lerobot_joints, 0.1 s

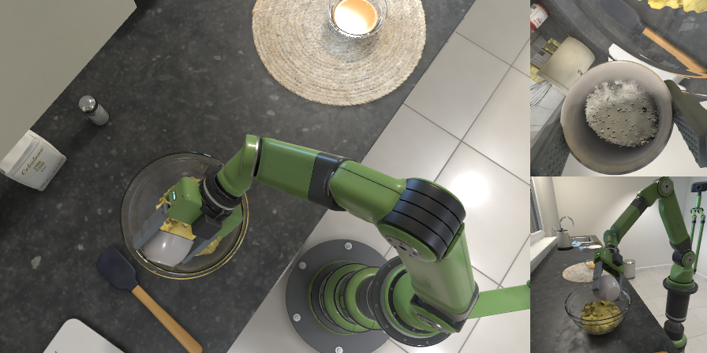R joints -47 21 115 60 63 163, 150 430 159, -39 74 -56, -32 -67 -67, 80. Camera 50 273 966, 23 -3 -97, -16 -99 0
{"j1.pos": -46.8, "j2.pos": 21.5, "j3.pos": 115.0, "j4.pos": 59.7, "j5.pos": 63.0, "j6.pos": 163.2, "grip.pos": 76}

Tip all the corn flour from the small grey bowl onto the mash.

{"j1.pos": -44.1, "j2.pos": 23.7, "j3.pos": 115.2, "j4.pos": 61.5, "j5.pos": 69.9, "j6.pos": 159.2, "grip.pos": 64}
